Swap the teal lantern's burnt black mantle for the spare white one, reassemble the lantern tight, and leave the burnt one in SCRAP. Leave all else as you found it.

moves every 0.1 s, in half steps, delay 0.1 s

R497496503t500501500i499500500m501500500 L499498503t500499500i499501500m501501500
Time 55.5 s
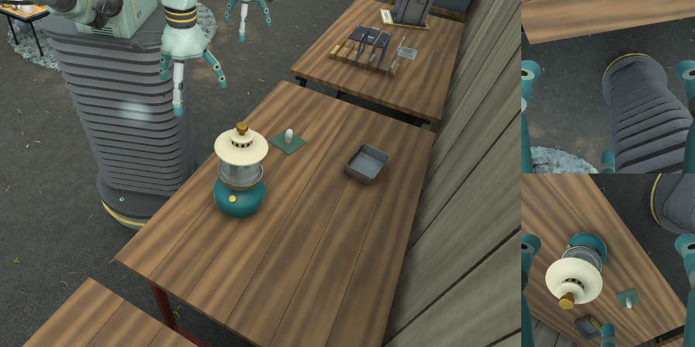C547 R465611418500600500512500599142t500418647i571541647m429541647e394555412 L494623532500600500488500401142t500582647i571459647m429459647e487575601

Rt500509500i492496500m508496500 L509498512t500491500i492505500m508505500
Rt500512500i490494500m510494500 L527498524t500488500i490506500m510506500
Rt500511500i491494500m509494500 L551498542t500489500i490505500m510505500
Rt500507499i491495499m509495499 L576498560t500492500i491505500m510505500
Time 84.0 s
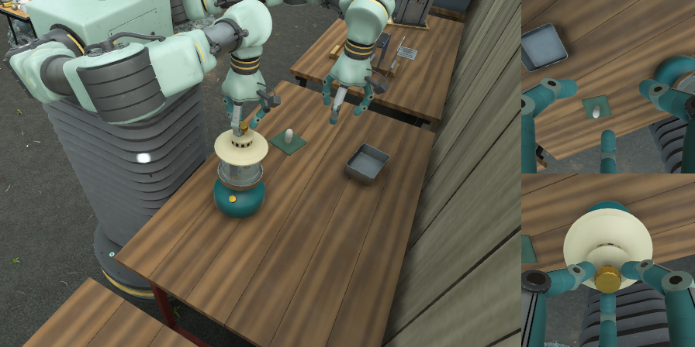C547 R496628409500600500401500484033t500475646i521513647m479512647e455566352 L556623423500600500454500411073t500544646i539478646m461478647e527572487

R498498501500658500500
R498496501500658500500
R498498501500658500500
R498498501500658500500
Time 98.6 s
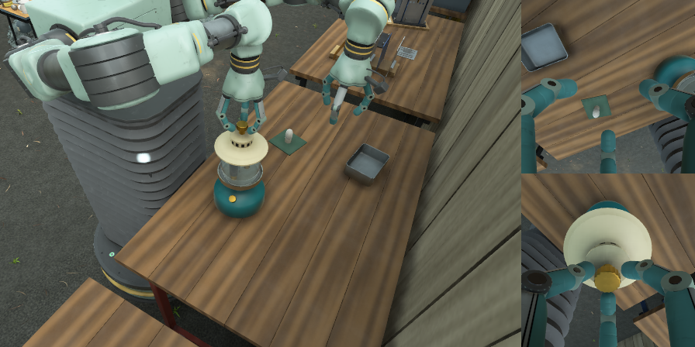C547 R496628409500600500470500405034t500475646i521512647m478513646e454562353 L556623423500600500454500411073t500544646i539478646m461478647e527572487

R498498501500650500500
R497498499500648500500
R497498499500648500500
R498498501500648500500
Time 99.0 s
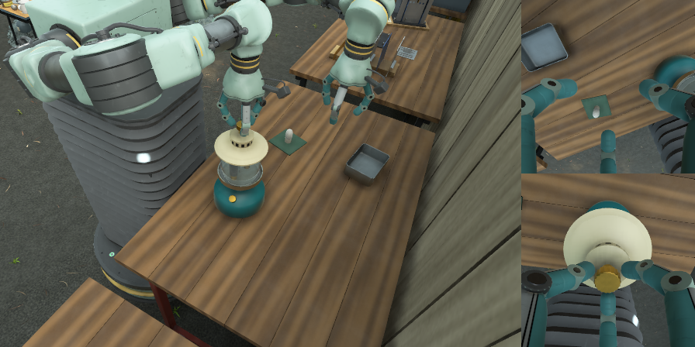C547 R496628409500600500412500452034t500475646i521512647m478513646e454564353 L556623423500600500454500411073t500544646i539478646m461478647e527572487

R496498501500650500500e509524494
R496498501500650500500
R496496501500650500500
R498496501500650500500
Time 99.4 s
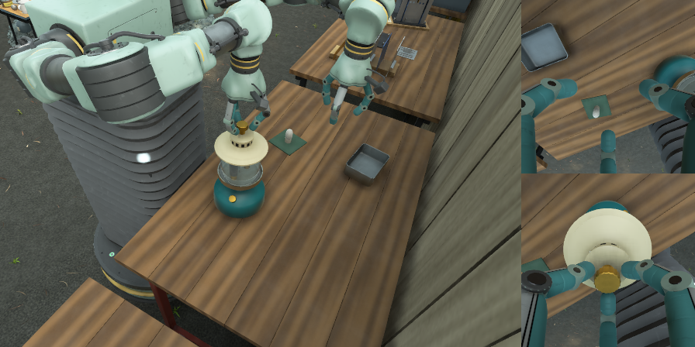C547 R496627409500600500401500516034t500475646i521512647m478513646e455566352 L556623424500600500454500411073t500544646i539478646m461478647e527572487

R498498501500650500500
R498498501500650500500
R498498501500650500500
R498498501500642500500
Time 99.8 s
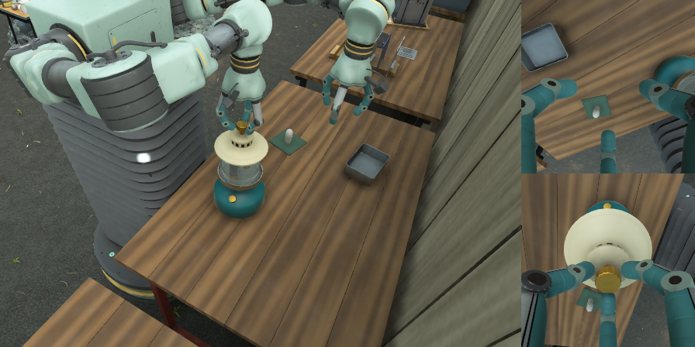C547 R496628409500600500440500580034t500475646i521512647m478513646e456569351 L556623423500600500454500411073t500544646i539478646m461478647e527572487

R498498501499606498500
R496498501500564500500
R496498501
R496498501500510500500
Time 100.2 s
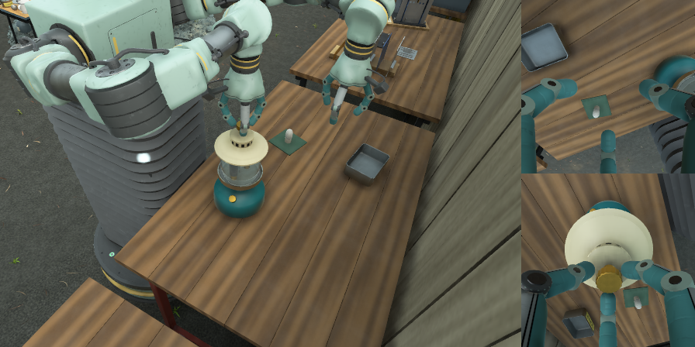C547 R496628409500600500490500599034t500475646i521512647m478513646e457571351 L556623423500600500454500411073t500544646i539478646m461478647e527572487

hold
hold
hold
R498498501500498500500t500504500i496498500m503498500
R498496501500494500500t500505500i495497500m504498500
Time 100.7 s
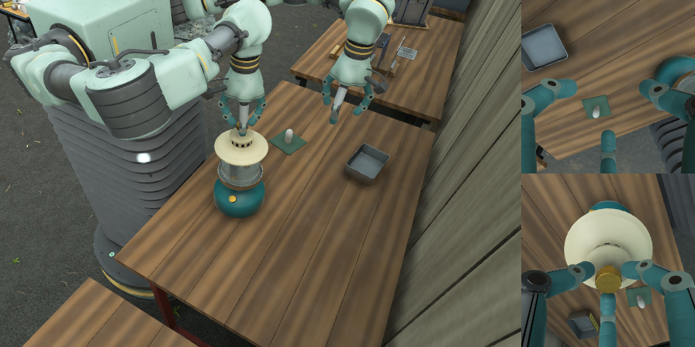C547 R496628409500600500493500600033t500476646i521512647m478513646e457571351 L556623424500600500454500411073t500544646i539478646m461478647e527572487

R498496501500488500500t500505500i495497500
R498496501500474500500t500505500i495497500m504498500
R498498501500444500500t500505500i499500499m504498500
R498498501500410500500t500501499i497498498m501499499
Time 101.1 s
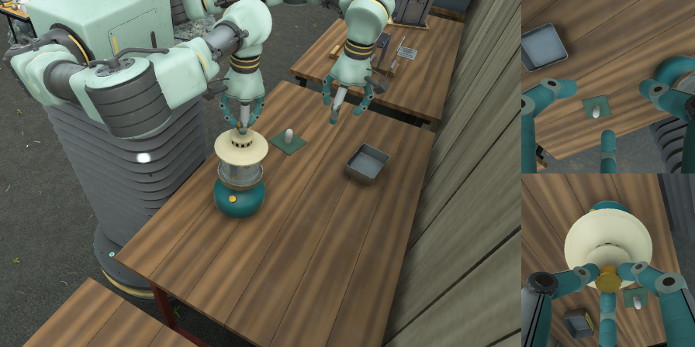C547 R496627409500600500485500599024t500481647i517510648m482510647e457571351 L556623424500600500454500411073t500544646i539478646m461478647e527572487

R498498501500378500500t500505497i491494495m507496496
R498498501500358500500t500509495i486491493m512494494
R498498501499348498500i488491494
R498496501499342498500
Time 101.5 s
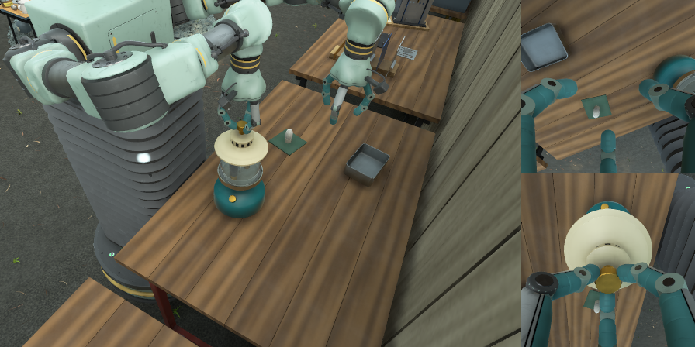C547 R496628409500600500426500567022t500482646i516510646m482509646e456568352 L556623423500600500454500411073t500544646i539478646m461478647e527572487

R496496501500340500500
R496496501500340500500t500510496i487491493m513495494
R496496501500340500500t500509496i489492494m512496495
R496496501500340500500i488492494m513496495
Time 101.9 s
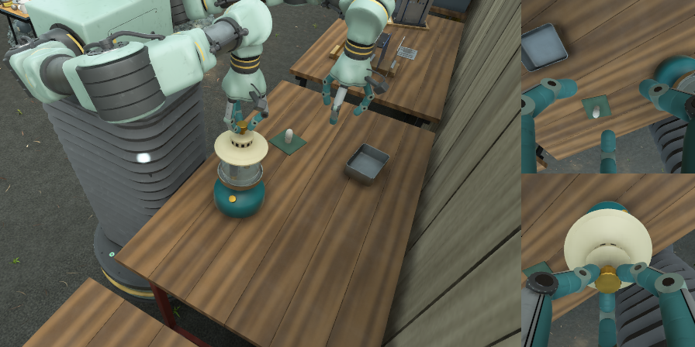C547 R496628409500600500400500502022t500481646i516509646m482509646e455566352 L556623423500600500454500411073t500544646i539478646m461478647e527572487

R496496500500340500500t500511495i487491493m514495493
R496496500500340500500t500509496i489492494m512496495
R496496500500340500500t500510496i488492494
R496496500500340500500t500511495i486492493m513495494
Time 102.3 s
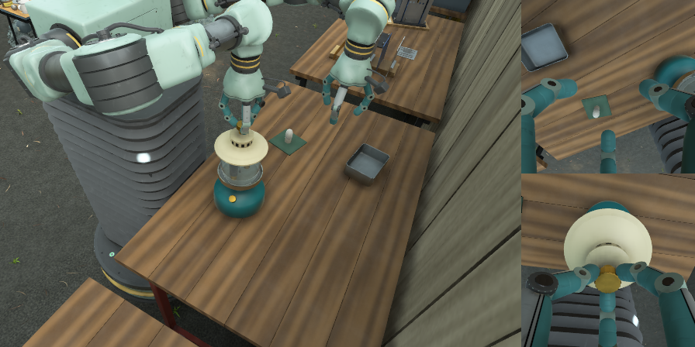C547 R496627409500600500430500429022t500481646i516509646m483509646e454563353 L556623424500600500454500411073t500544646i539478646m461478647e527572487

R496498500500340500500t500513495i485491492m515494493
R497498499500340500500t500513494i483491491m515492492
R497498499500340500500
R497498499500340500500
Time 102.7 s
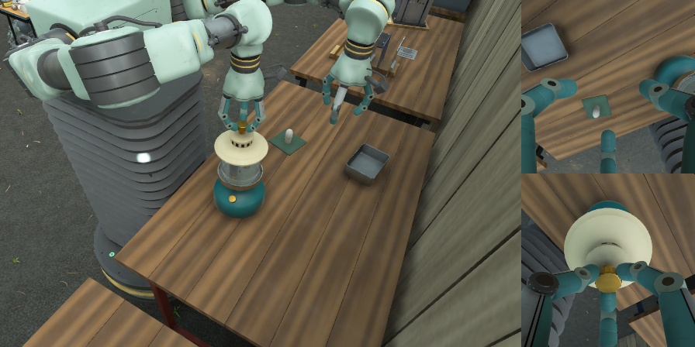C547 R496627409500600500504500400021t500482646i516509647m483510646e454561353 L556623424500600500454500411073t500544646i539478646m461478647e527572487

R497498499499340498500
R497498499499340498500
R497496499499340498500
R497496499498348501500
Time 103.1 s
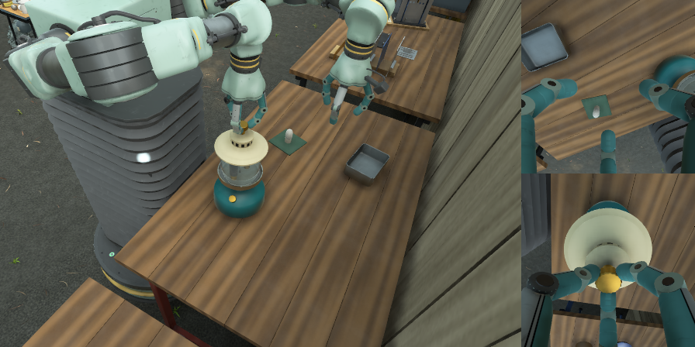C547 R496627409501600500576500435021t500482646i516509647m483510646e453560354 L556623424500600500454500411073t500544646i539478646m461478647e527572487

R497494499498386501500
R497490499500430500500
R497490499500468500500
hold
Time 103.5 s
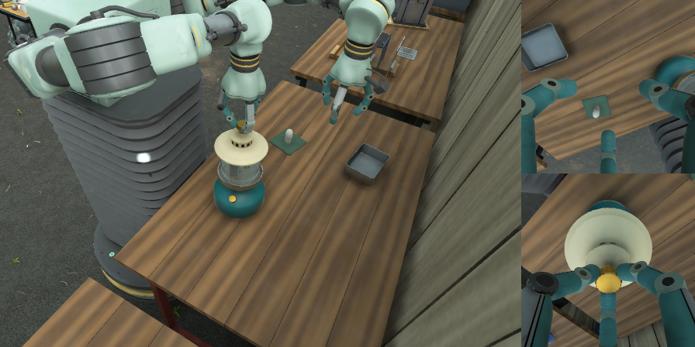C547 R496627409500600500599500488021t500482646i516509647m483510646e453558354 L556623424500600500454500411073t500544646i539478646m461478647e527572487

Rt500511495i485492493m512493494
Rt500509496i487493494m511494495
Rt500511495i485492493m512493494
Rt500512494i483491491m514492492
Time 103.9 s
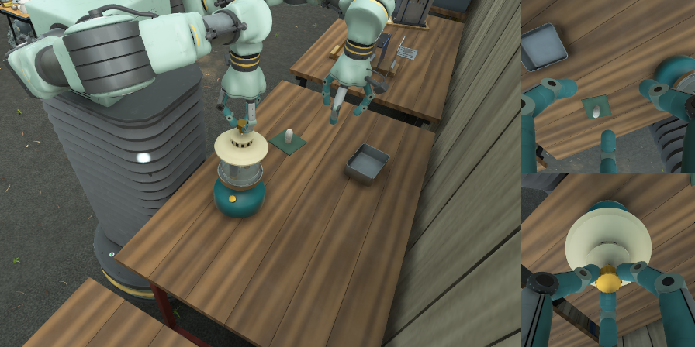C547 R496626409500600500599500490022t500482646i516509647m483510646e453558354 L556623424500600500454500411073t500544646i539478646m461478647e527572487

R497492499t500508496i488494494m510494495
R497470499t500509496i487493494m511494495
R494446496t500510496i486493493m512493494 L493496499
R482434477500502500500t500509496i487494494m510494495 L472492494
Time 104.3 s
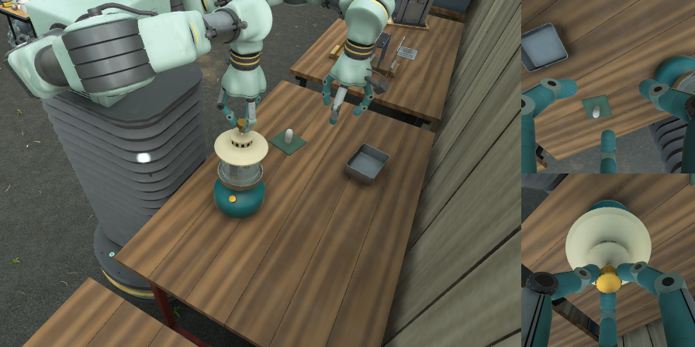C547 R496624409500600500599500490022t500482646i516509647m483510646e452556355 L556623423500600500454500411073t500544646i539478646m461478647e527572487

R467444455500504500500t500507497i489494495m509495496 L444486488
R453488431500508500500 L408478479
R444538415500508500500 L379470471
R438580404500510500500i490494495 L359466466
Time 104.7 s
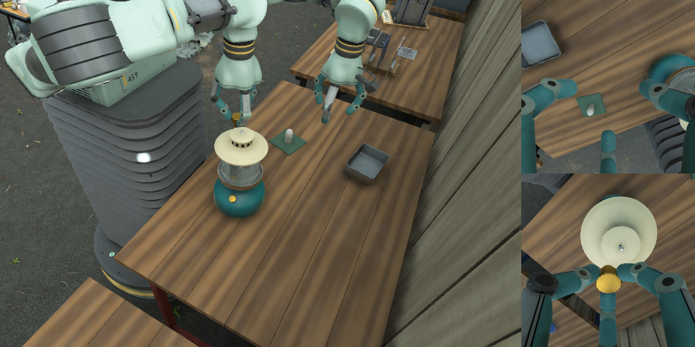C547 R491619401500600500599500487022t500482646i516509647m483510646e444554349 L546621421500600500454500411073t500544646i539478646m461478647e526571488

R438600400500510500500 L350464463
R437608402500510500500 L348464464e487488468
R437608402500510500500 L347464467
R436610405500510500500 L349466468
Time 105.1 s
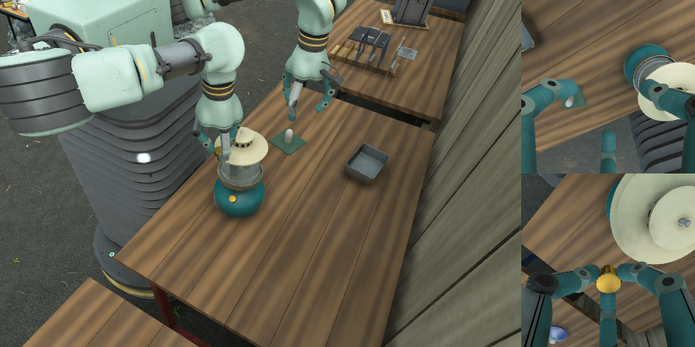C547 R484633387501600500598499483022t500482646i516509647m483510646e437562339 L527617416500600500454500411073t500544646i539478646m461478647e525568486

R436610405500510500500 L349470468
R440614410498510501500 L360492468
R445618416498508501500 L375520473
R456630434498506501500 L409548483
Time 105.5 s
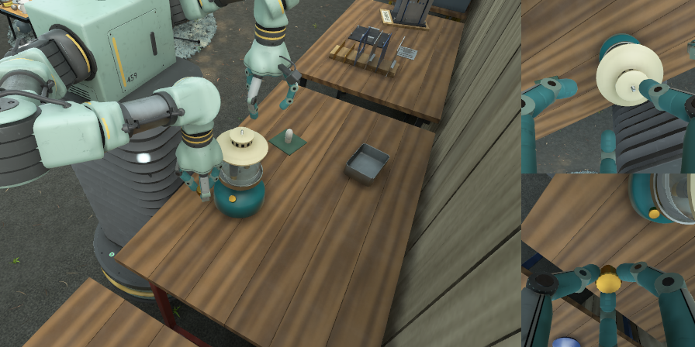C547 R475650373501600500597499477022t500482646i516509647m483510646e425573328 L505613410501600500454500411073t500544646i539478646m461478647e522566479

R468640452t500508497i488494495m510494495 L445560492
R481648473t500509496i487493494m512494494 L475550497
R491650488500502500500t500511495i486492493m513493493 L490530502
R495636498
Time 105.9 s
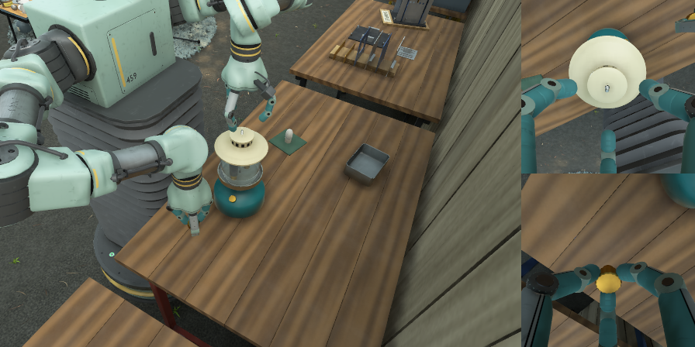C547 R470674365500600500597500475022t500482646i516509647m483510646e421589323 L496622408500600500454500411073t500544646i539478646m461478647e522572473

R496618501
R496588501
R497562503
R499536503t500509496i488494494m511494495
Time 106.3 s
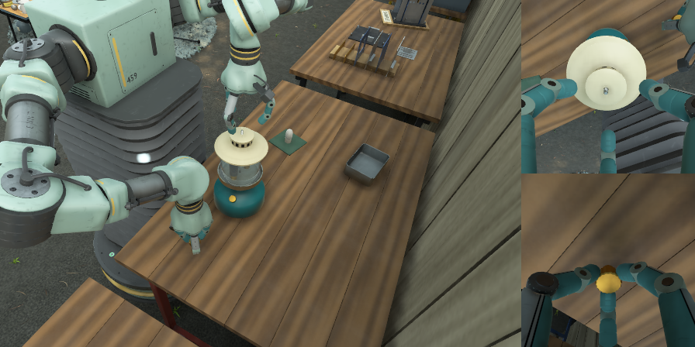C547 R470690365500600500597500475021t500482646i516509647m483510646e423599323 L496622408500600500454500411073t500544646i539478646m461478647e522573472

Rt500507497i490495495m509495496
hold
hold
Rt500508497i489494495m511495495
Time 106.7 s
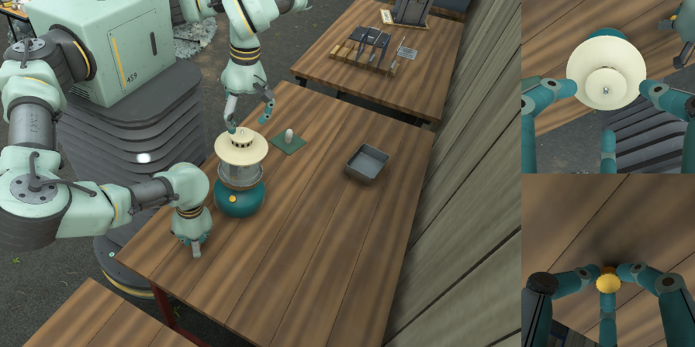C547 R470692365500600500597500475022t500482646i516509647m483510646e423600323 L496622408500600500454500411073t500544646i539478646m461478647e522573472

Rt500510496i487493494m512494494
Rt500511495i486492493m513493493 L500502504
L500516506
R499498503 L501532508
L501548508e513546501
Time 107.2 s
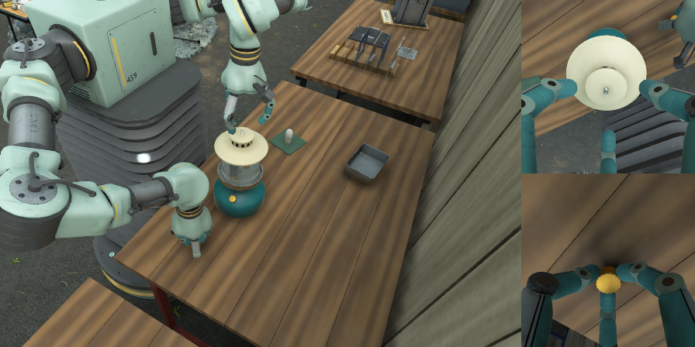C547 R470692365500600500597500475021t500482646i516509647m483510646e423600323 L496623408500600500454500411073t500544646i539478646m461478647e522573473

L500558506
L500558504
Rt500507497i490495496m509495496 L499552503
L499534503
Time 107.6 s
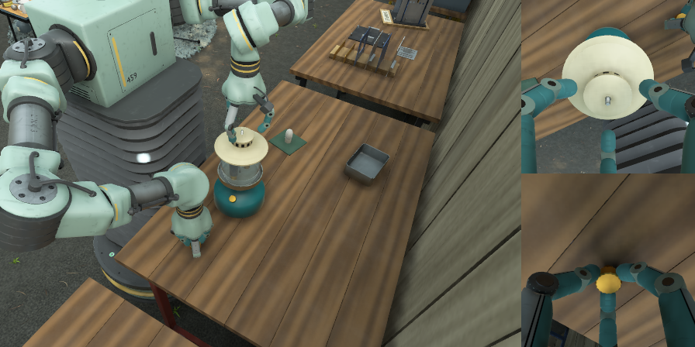C547 R470692365500600500597500475021t500482646i516509647m483510646e423600323 L497632409500600500454500411073t500544646i539478646m461478647e524581473

Rt500509496i488494494m511494495
Rt500510496i486493494m513493494
Rt500509496i488493494m511494494
Rt500507497i490495496m509495496
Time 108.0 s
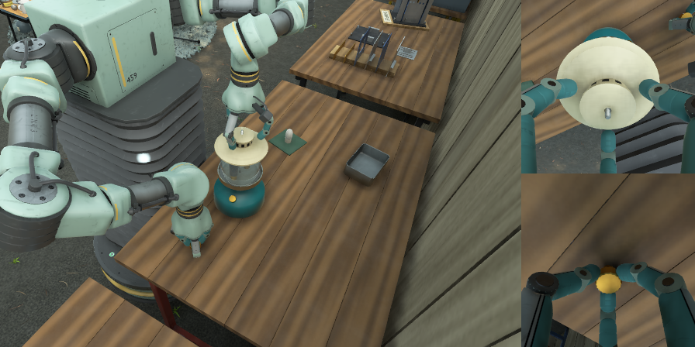C547 R470692365500600500597500475022t500482646i516509647m483510646e423600323 L497635409500600500454500411073t500544646i539478646m461478647e525583473

hold
Rt500505498i493496497m507496497 Lt500496500i496502500m504502500
Rt500502499i497498499m503499499 L499498503t500495500
Rt500499500i501500500m499500500 Li496502500m505502500
Rt500498500i502501500m498501500 Lt500496500i496502500m505503500
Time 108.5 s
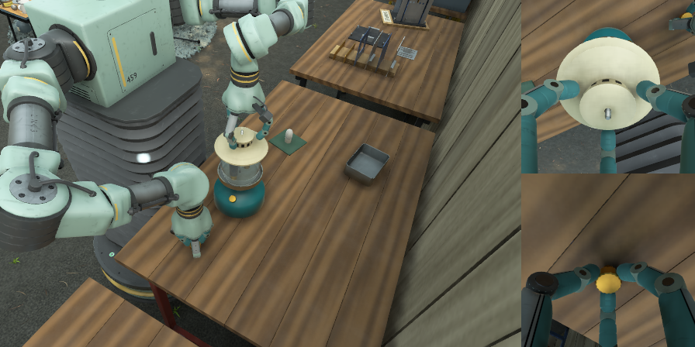C547 R470692365500600500597500475023t500481646i517510647m482510646e423600323 L497635409500600500454500411066t500541646i536479646m464479647e525583473

Rt500497500i503502500m497502500 Lt500496500i496503500m505503500
Rt500496500i503502500m497502500 Lt500496500i496503500m505503500
Rt500488500i511506499m490506500 Lt500496500i496503500m500501500
Rt500481500i517510499m484510500 Lt500496500i496502500m499500500
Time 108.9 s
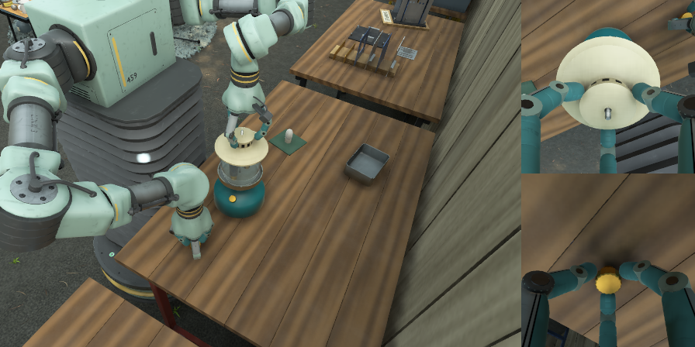C547 R470692365500600500597500475035t500474647i522512647m477513646e423600323 L497635409500600500454500411056t500536646i531482647m469482647e525583473

Rt500476500i522512500m478513500 Lt500498500i497501499m504502499
Rt500474500i523513500m476514500 Lt500495499i492504498m511506497
Rt500474500i524514500m476514500 Lt500491497i487508496m517509495
Rt500479500i519511500m481511500 Lt500490497i486508496m516509495
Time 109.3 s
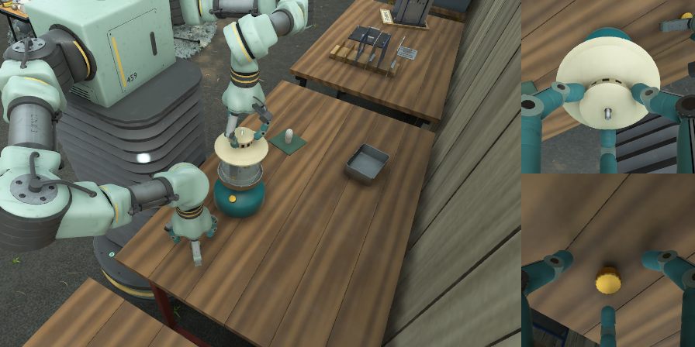C547 R470692365500600500597500475090t500447647i545526647m453527647e423600323 L497635409500600500454500411054t500535647i530482647m469482647e525583473

Ri512507499m490506499 Lt500490497i486508495
hold
hold
Rm499500500
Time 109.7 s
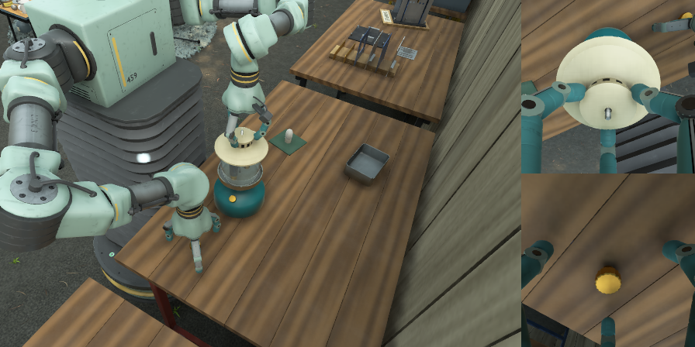C547 R470692365500600500597500475123t500430647i560535647m440535646e423600323 L497636409500600500454500411053t500535646i530483646m470483647e525583473

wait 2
L499494503
R499496503 L499470503
R499490503 L499440503
R499470503 L500400504
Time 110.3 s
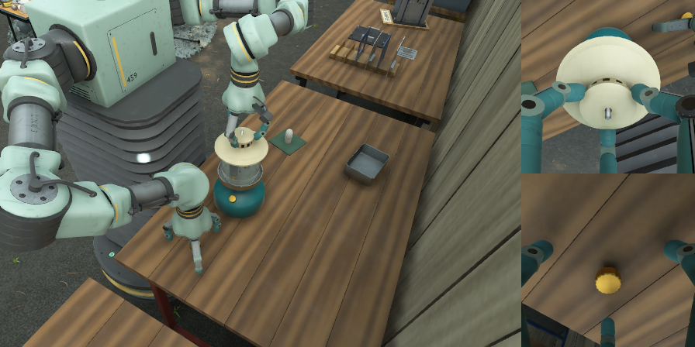C547 R470692365500600500597500475124t500430647i561535646m439535646e423600323 L497635409500600500454500411053t500535646i530483646m470483647e525583473

R500442504 L507372506
R504404509 L533374519
R507374517 L565394532
R513354527 L599442549
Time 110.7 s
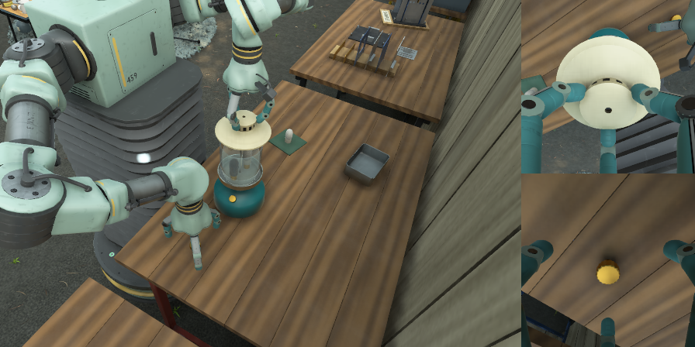C547 R470684365500600500597500475124t500430647i561535646m439535646e422594323 L499618409500600500454500411053t500535646i530483646m470483647e522568476

R517346536 L623488559
R523344542 L630532560
R525346546 L629564558e533550571
R525346546 L611592550e534570558
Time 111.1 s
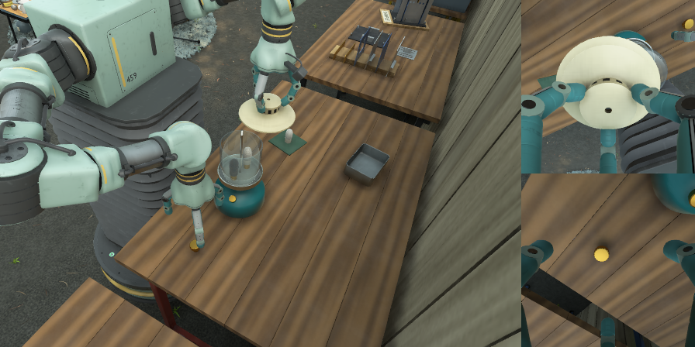C547 R473662370501600500597499475124t500430647i561535646m439535646e423580325 L516615417500600500454500411053t500535646i530483646m470483647e525568487

R524346549 L595612544499500498500
R529350557 L575630537
R536360569 L559640530
R548378587 L549648526
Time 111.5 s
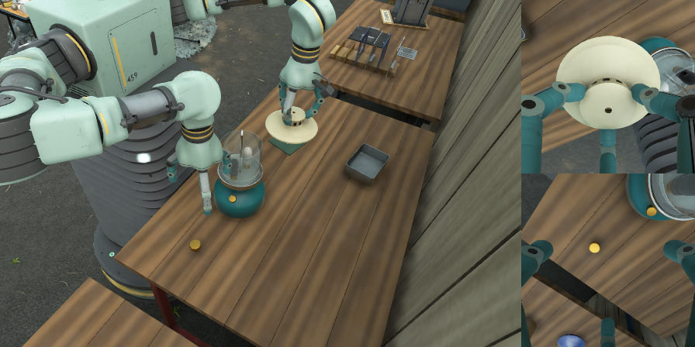C547 R476642376501600500597499475124t500430647i561535646m439535646e425570329 L529629423500600500454500411053t500535646i530483646m470483647e529577493

R559400604 L546650523
R567426620 L545652521
R573452628 L543652522
R571490624 L538652519
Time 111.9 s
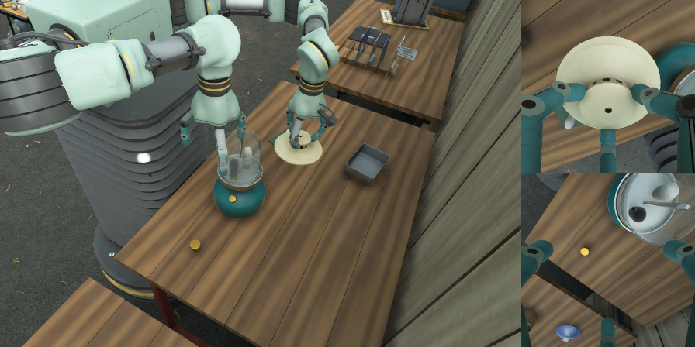C547 R485626389500600500597500475124t500430647i561535646m439535646e436560339 L537652426500600500454500411053t500535646i530483646m470483647e532591497

R564524612 L530650516
R545554581 L517636510e494596496
R526566550 L509618505
R509552522 L501590502
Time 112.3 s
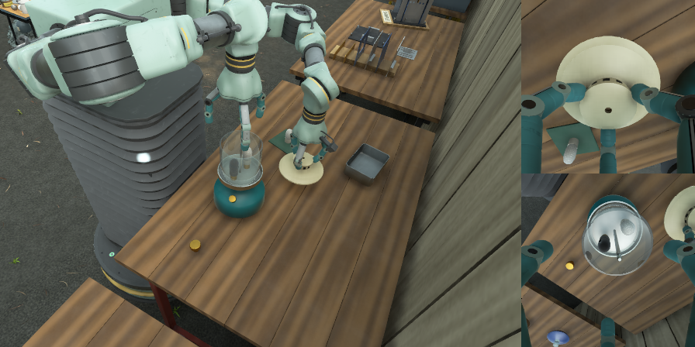C547 R495626406500600499597500475124t500430647i561535646m439535646e451559352 L543675429500600500454500411053t500535646i530483646m470483647e532605498

R501532508 L497562499
R496512501 L496534500
hold
hold
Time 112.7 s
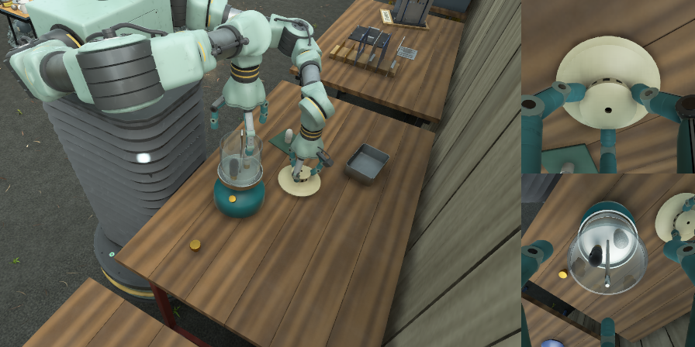C547 R496633409500600500597500475124t500430647i561535646m439535646e455563354 L543687429500600500454500411053t500535646i530483646m470483647e531614497

hold
hold
hold
hold
L497496499i486506496m514509495
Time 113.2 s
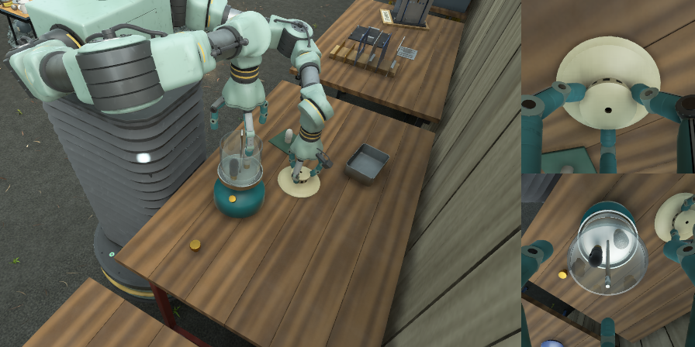C547 R496633409500600500597500475124t500430647i561535646m439535646e455564353 L543688429500600500454500411053t500535646i530483646m470483647e531614497

R497498499 L497496497
hold
hold
hold
